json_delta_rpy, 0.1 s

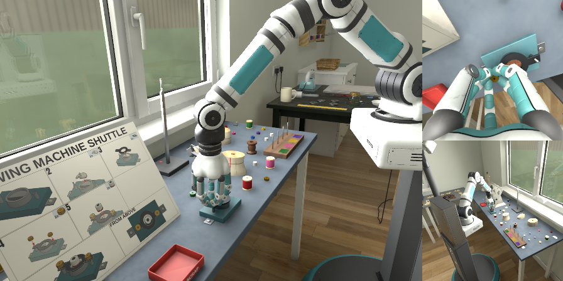R 588 257 54, 0 0 -100, -99 12 0, 12, tips 0 -12 145, 13 -6 146, 8 16 148, -12 1 144, -9 -7 145. Base. Camera 432 965 506, 20 -92 -35, -98 -20 -3

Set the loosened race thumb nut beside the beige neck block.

{"arm": {"position": {"x": 0.0, "y": -0.1, "z": 0.7}, "rotation": {"roll": -0.1, "pitch": -0.1, "yaw": 0.8}, "grip": 0.00}}
